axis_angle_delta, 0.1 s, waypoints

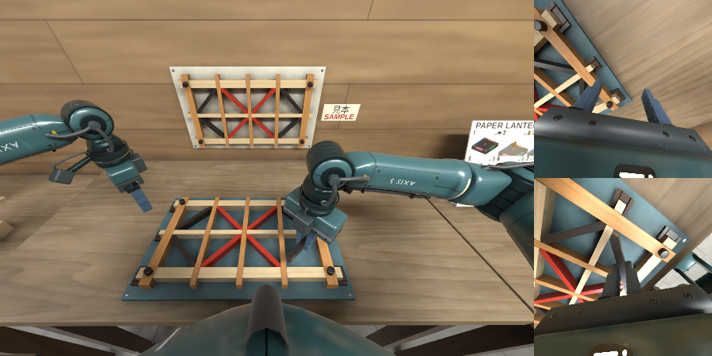R 333 -86 69, -4 5 -100, -71 -71 0, 11. L 435 327 104, 0 -1 -100, 71 71 0, 70. Base. Head 0 40. Camera 114 0 442, 77 0 -64, 0 -100 0

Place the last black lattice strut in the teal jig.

right position: 0.0 -0.1 0.0; rotation: -0.20 -0.01 0.98 0.1; gripper: 0.0
left position: 0.2 5.5 0.5; rotation: 0.81 0.53 0.23 0.5
base: 0.0 0.0 0.0
head: -0.1 -0.1
